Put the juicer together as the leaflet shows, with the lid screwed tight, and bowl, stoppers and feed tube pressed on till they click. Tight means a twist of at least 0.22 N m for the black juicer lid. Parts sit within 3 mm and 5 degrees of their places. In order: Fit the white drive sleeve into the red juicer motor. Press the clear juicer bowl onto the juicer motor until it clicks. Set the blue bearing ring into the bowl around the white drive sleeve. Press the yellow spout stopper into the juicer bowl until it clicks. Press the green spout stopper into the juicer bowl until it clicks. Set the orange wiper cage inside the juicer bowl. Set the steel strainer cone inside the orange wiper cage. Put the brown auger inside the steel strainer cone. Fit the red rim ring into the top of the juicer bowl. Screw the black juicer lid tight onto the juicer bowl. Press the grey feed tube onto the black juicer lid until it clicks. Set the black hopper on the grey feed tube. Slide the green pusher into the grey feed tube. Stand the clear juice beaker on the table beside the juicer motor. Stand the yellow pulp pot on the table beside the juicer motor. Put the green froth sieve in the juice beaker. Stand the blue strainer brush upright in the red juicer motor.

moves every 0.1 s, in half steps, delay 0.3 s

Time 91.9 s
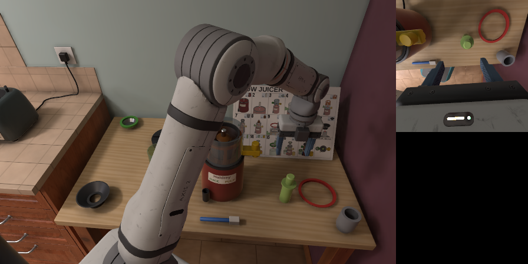C539 R565642394500600501600500490074e506542339

R575588523
R557590517
R541590512
R527588510
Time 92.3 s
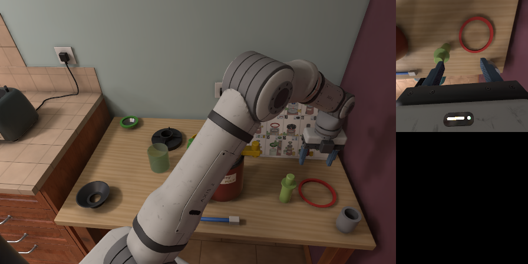C539 R589659398500600500600501490074e524557348

R520586507
R512584504
R506572502
R503550502
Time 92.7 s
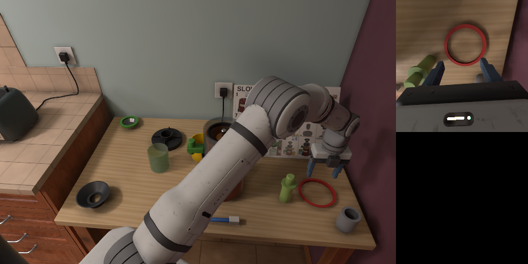C539 R599679400500600500600500490074e535572354

R500526500
hold
hold
R500498500
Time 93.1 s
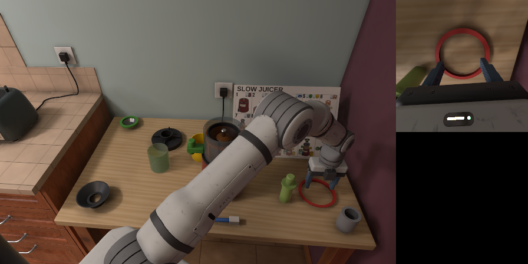C539 R601694401500600500600500490074e539581357

hold
R502506501500502500500
R502520501
R501530498500502500504
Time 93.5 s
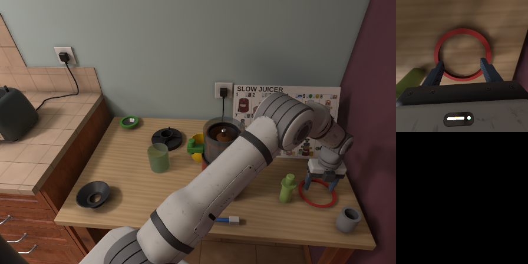C539 R601695401500600501600500490074e540582357

R501530498
R501522498
R500510500
R500504500500500500516
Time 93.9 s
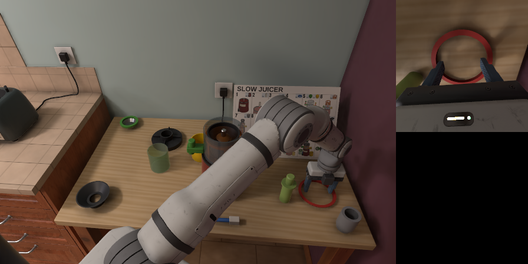C539 R601699401500600501599500489075e541584357

hold
hold
hold
hold
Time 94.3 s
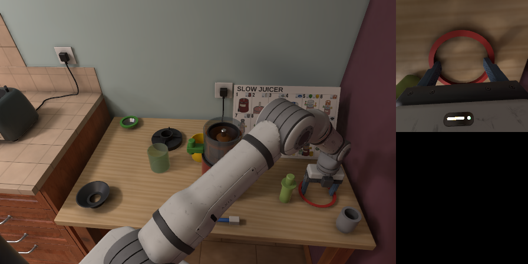C539 R601702401500600501599500489091e541586358

R498502499
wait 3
R500486500
R500466500
R497430500
R496404499
R493384500
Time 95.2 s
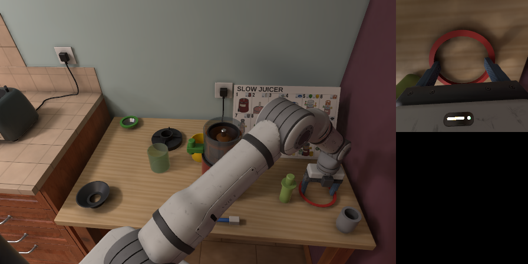C539 R601700401500600500599500489091e541586358

R489378502
R483376503
R475378504
R466380505
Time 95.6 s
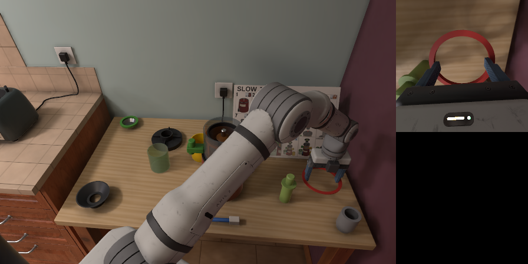C539 R600682401500600501599500489091e536575355

R456382505
R444388506
R433398508
R416414510
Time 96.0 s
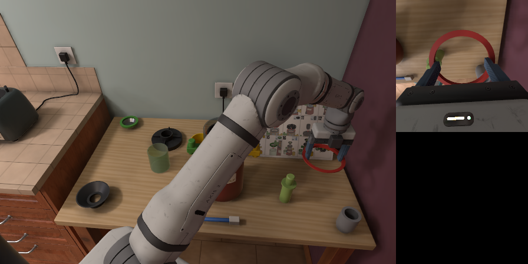C539 R594653402501600501599500489091e527561350

R403428514
R391448514
R382466516
R378480515
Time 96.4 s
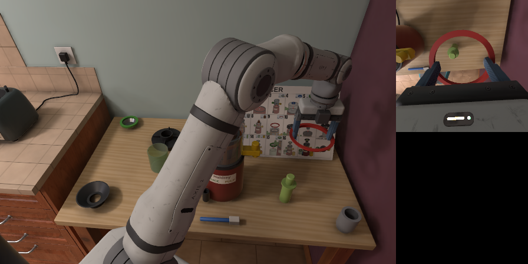C539 R581635403501600501599499489091e514549345

R378484515
R377488517
R377490517
R381492514
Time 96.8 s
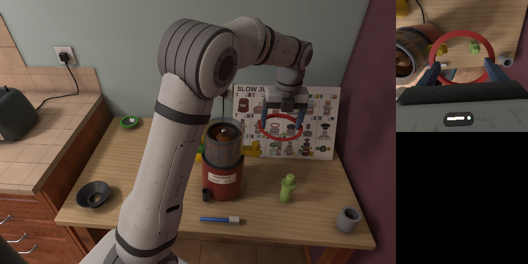C539 R556627407501600501599499489091e498539340

R391496514
R407504512
R426512510
R454518506
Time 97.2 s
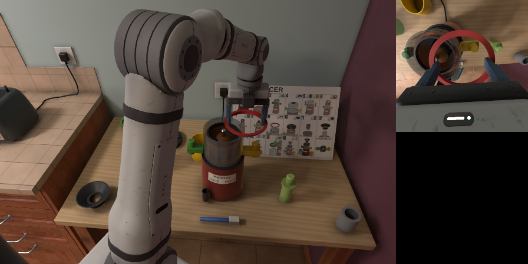C539 R528624410501600500599499489091e485534335

R480520503
hold
R500504500
hold
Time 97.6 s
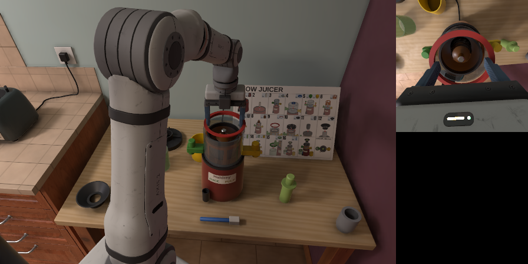C539 R514627412500600500599500489091e480533334

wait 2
R500508500
R498514499
R500518500
R500516500
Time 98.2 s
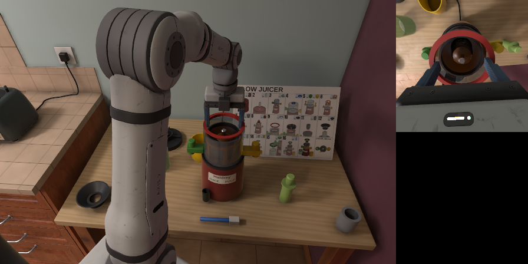C539 R514629412500600500599500489091e480533334

R501510498
hold
hold
hold
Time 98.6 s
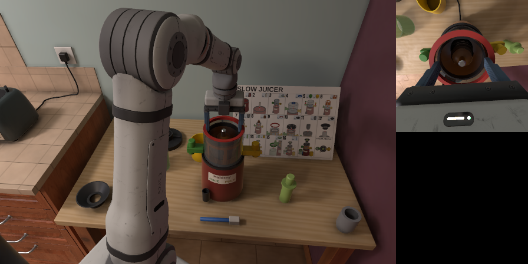C539 R514632412500600500599500489091e480533335

R500500500500502500490
R500500500500502500490
R500500500500500500490
R500500500500500500490
hold
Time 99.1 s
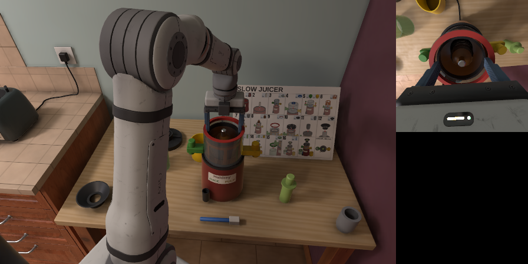C539 R514632412500600500599500488091e481533336

hold
R500496500
R500482500
R498464503500498500500
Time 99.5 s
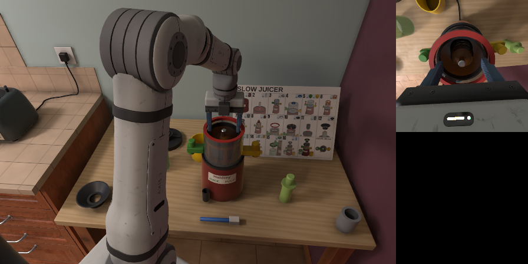C539 R514632412500600500599500488078e481533336

R490450510500494500500
R477448525500486500500
R452472552500472500500
R432502577500460500500
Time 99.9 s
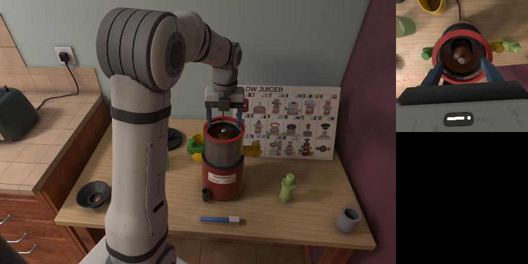C539 R514629412500600500599500489078e480533334

R420528590499454502500
R418542592500452500500
R417552590502452501500
R418556589502452501500
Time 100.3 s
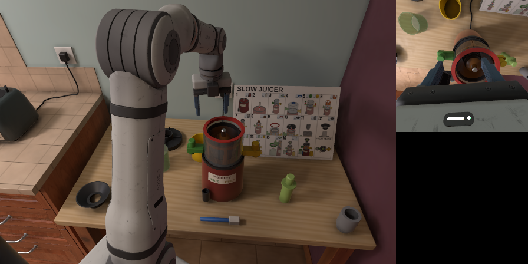C539 R505623422500600500600500507078e478534339

R420558590502454501500
R420558590502454501500
R421560588502454501500
R422566587502454501500
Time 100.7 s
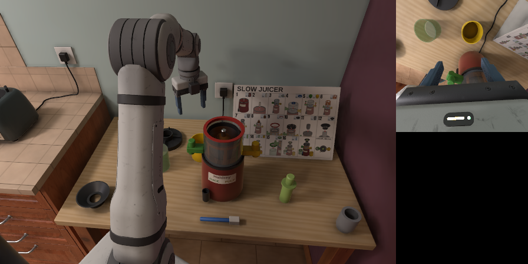C539 R486634444500600500589500545078e475542356

R426574582502456501500
R432582577502460501500
R444584563502466501500
R456584550500474500500
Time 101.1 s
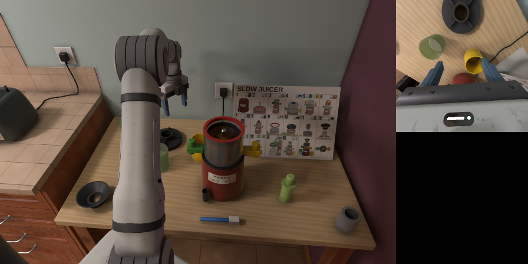C539 R469647463499600500569500572078e469555373

R467584538502480501500
R473588530502484501500
R482588521502490501500
R488584513501494498500
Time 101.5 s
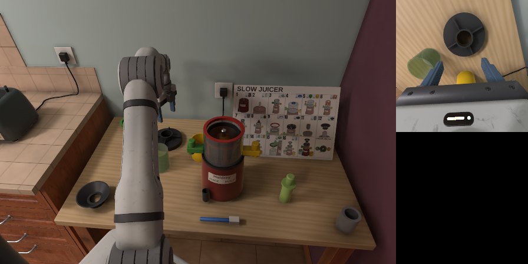C539 R458665475499600499551501586078e463571388

R494564508501496498500
R498540503
R500518500
hold
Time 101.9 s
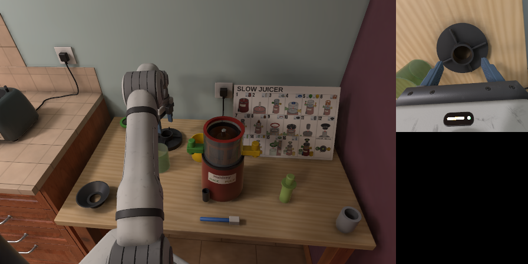C539 R454681479499600500545501589078e461584395

hold
hold
hold
R501514498
R501530498502498501492
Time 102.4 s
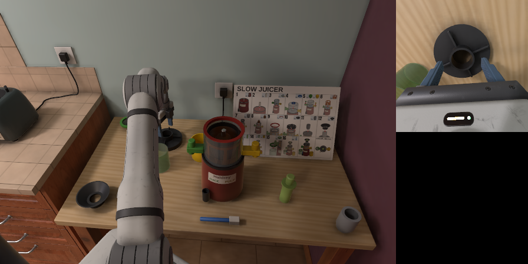C539 R454686480500600500544500590078e460587396

R501536498
R500528500
R500516500
R500506500
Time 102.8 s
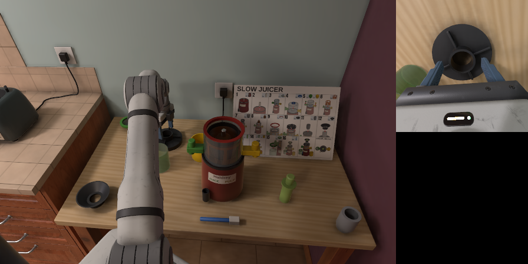C539 R454691479499600501544500590078e460588397

hold
R500498500500500500480
hold
hold
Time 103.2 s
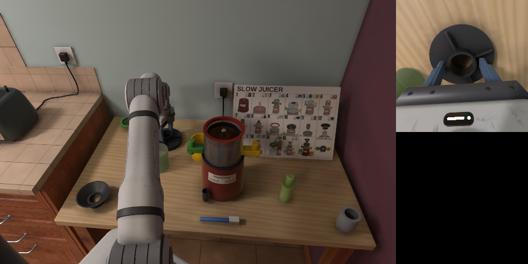C539 R454694480499600501544500590070e460591398

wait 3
R501484498500500500490
R501462498
R501428498
R501402496
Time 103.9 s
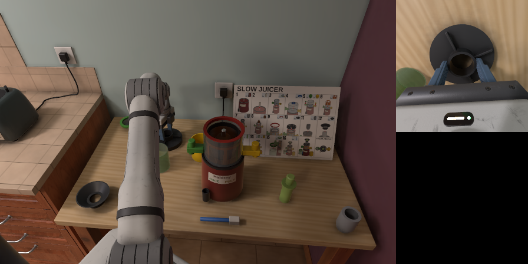C539 R454693480499600501544500590057e461591398

R504382495500496500500
R509374491500494500500
R512374487500492500500
R517376480497490500500
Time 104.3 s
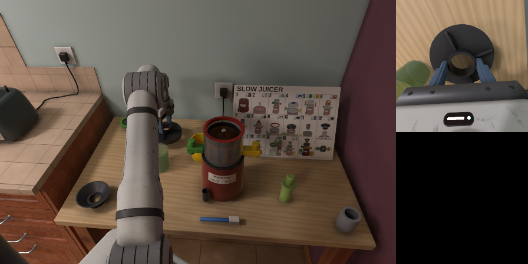C539 R455680479499600501544500590057e461583394

R522378474497488500500
R531382468500484500500
R539388457500476500500
R547396445500472500500
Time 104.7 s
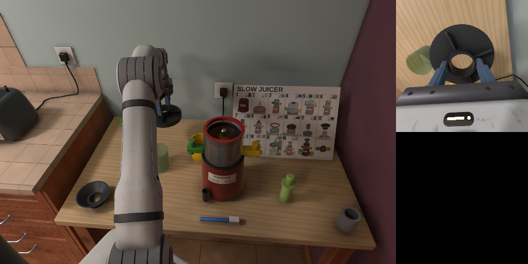C539 R457654476499600500538500593057e463570387

R558412434500466500500
R568428423500460500500
R576450417500454500500
R581468413498452499500
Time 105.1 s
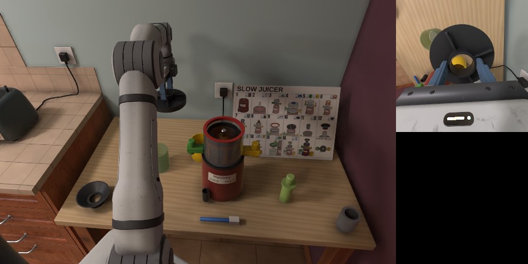C539 R465630467499600500523500597057e466557376

R584480408498450499500
R584484405498450499500
R584486405500450500500
R583486407500450500500
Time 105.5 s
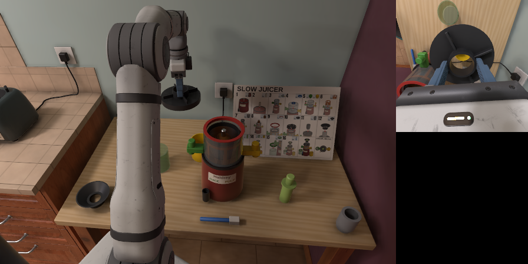C539 R478620453498600501495499600057e472544359

R582490411498452499500
R577494415498454499500
R566502427498460499500
R554508440500468500500
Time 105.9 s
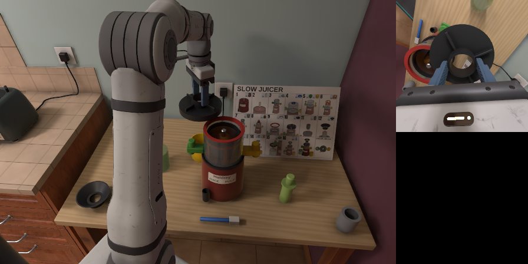C539 R498616430498600500455499589057e477535343

R533516465500480500500
R516518485500490500500
R505514496
hold
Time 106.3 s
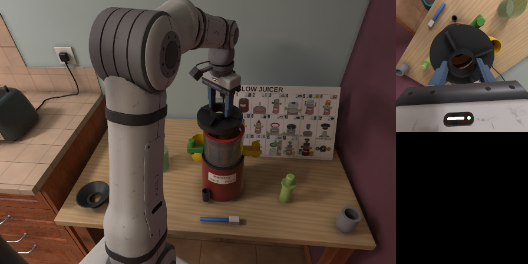C539 R512616414499600500431499572057e478532332

hold
hold
R497506500500500497500
R497512500
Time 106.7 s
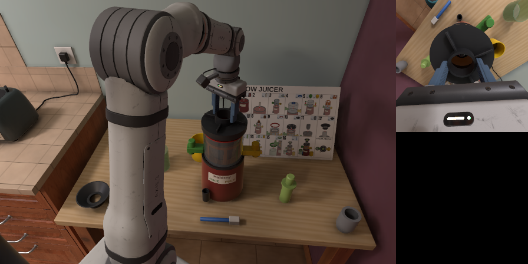C539 R514619412499600500428499569057e479532332

R497516500
R500518500
R500518500
R500514500
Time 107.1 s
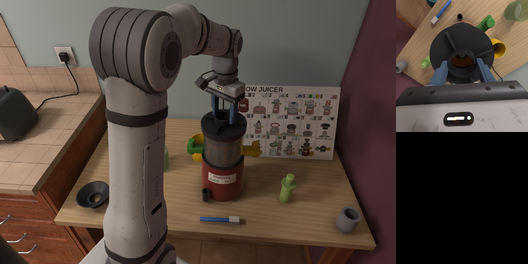C539 R514621412500600500428500569057e479532332

R500508500
hold
hold
R497500500500512500500
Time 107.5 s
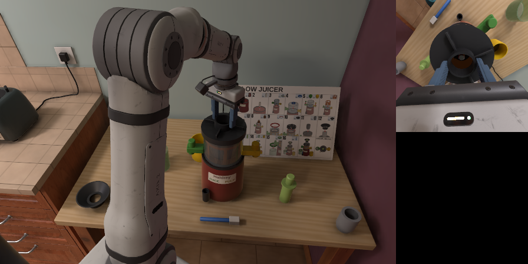C539 R514625412500600500428500569057e479532333

R497500500500530500500
R497500500500554500500
R497500500500576500500
R497500500500590500500
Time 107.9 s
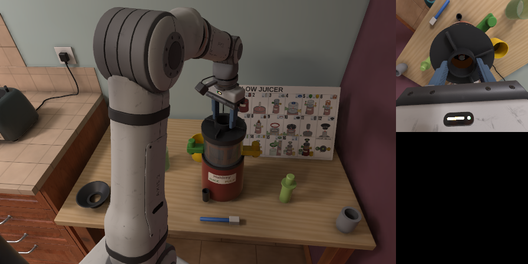C539 R514625412500600500432500574057e480532333

R497502500500596500500
R497502500500596500500
R497502500500596500500
R497502500500598500500
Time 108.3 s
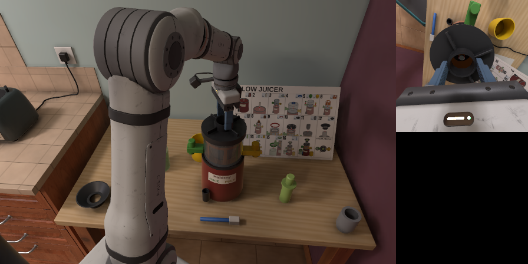C539 R514625412499600500482500598057e480532333

R497502500500598500500
R497502500500598500500
R496502502500598500500
R498502503500598500500
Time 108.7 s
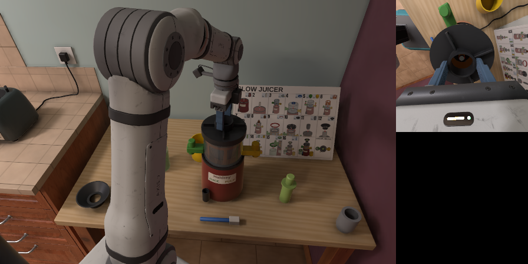C539 R514625412499600500550500587057e480532333

R498502503500598500500
R498502503500598500500
R498502503500596500500
R499502502500596500500
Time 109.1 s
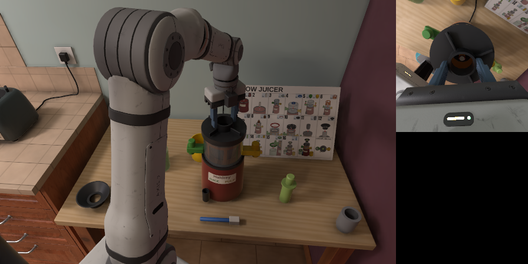C539 R514625412499600501594501533057e480532333

R499502502500596500500
R499502502500588500500
R499502502500576500500
R499502502500556500500
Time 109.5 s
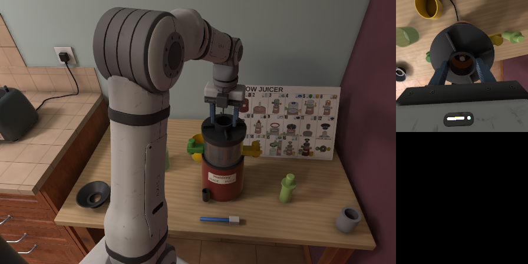C539 R514626412499600501593501464057e480532333

R499502502500534500500
R499500502500516500500
hold
hold
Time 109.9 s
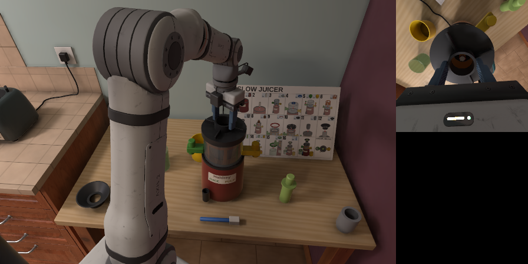C539 R514626412499600501568501426057e480532333

R500500500500500500500
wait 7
R500498500500500500513
R500500500
hold
hold
hold
